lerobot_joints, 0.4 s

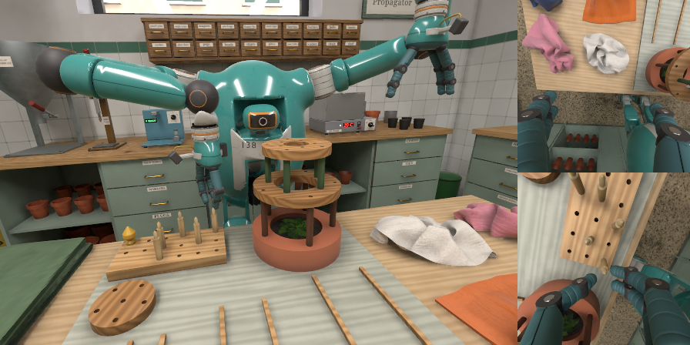R joints 90 66 -83 127 -89 78 60, 344 -168 926, -3 0 -100, -94 -34 3, 19, tips 0 -18 146, 12 17 146, -12 18 146. L joints 99 92 -60 110 -66 106 -45, 370 337 1157, 0 0 -100, 0 -100 0, 126, tips 0 75 145, 12 -74 147, -12 -74 147. Torso joints 480. Base. Camera 900 -151 1160, -94 17 -30, 19 98 -4
{"right_j1.pos": 90.1, "right_j2.pos": 66.1, "right_j3.pos": -82.6, "right_j4.pos": 127.3, "right_j5.pos": -89.0, "right_j6.pos": 77.7, "right_j7.pos": 59.9, "right_grip.pos": 15, "right_thumb_x.pos": 0.0, "right_thumb_y.pos": -18.4, "right_thumb_z.pos": 145.7, "right_index_x.pos": 11.5, "right_index_y.pos": 17.2, "right_index_z.pos": 146.4, "right_middle_x.pos": -11.5, "right_middle_y.pos": 17.6, "right_middle_z.pos": 146.4, "left_j1.pos": 98.5, "left_j2.pos": 92.3, "left_j3.pos": -60.2, "left_j4.pos": 110.2, "left_j5.pos": -65.7, "left_j6.pos": 106.3, "left_j7.pos": -44.6, "left_grip.pos": 100, "left_thumb_x.pos": 0.0, "left_thumb_y.pos": 75.1, "left_thumb_z.pos": 145.4, "left_index_x.pos": 11.5, "left_index_y.pos": -74.0, "left_index_z.pos": 146.6, "left_middle_x.pos": -11.5, "left_middle_y.pos": -74.0, "left_middle_z.pos": 146.6, "t1.pos": 480.1, "forward.pos": 0.0, "left.pos": 0.0, "turn_left.pos": 0.0}

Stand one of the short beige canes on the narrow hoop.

{"right_j1.pos": 85.9, "right_j2.pos": 63.9, "right_j3.pos": -84.9, "right_j4.pos": 125.8, "right_j5.pos": -94.8, "right_j6.pos": 75.2, "right_j7.pos": 60.4, "right_grip.pos": 15, "right_thumb_x.pos": 0.0, "right_thumb_y.pos": -18.4, "right_thumb_z.pos": 146.1, "right_index_x.pos": 11.5, "right_index_y.pos": 17.1, "right_index_z.pos": 146.6, "right_middle_x.pos": -11.5, "right_middle_y.pos": 17.7, "right_middle_z.pos": 146.8, "left_j1.pos": 98.5, "left_j2.pos": 92.4, "left_j3.pos": -60.1, "left_j4.pos": 110.2, "left_j5.pos": -65.6, "left_j6.pos": 106.3, "left_j7.pos": -44.6, "left_grip.pos": 100, "left_thumb_x.pos": 0.0, "left_thumb_y.pos": 75.1, "left_thumb_z.pos": 145.4, "left_index_x.pos": 11.5, "left_index_y.pos": -74.0, "left_index_z.pos": 146.6, "left_middle_x.pos": -11.5, "left_middle_y.pos": -74.0, "left_middle_z.pos": 146.6, "t1.pos": 480.1, "forward.pos": -0.1, "left.pos": 0.0, "turn_left.pos": 0.0}
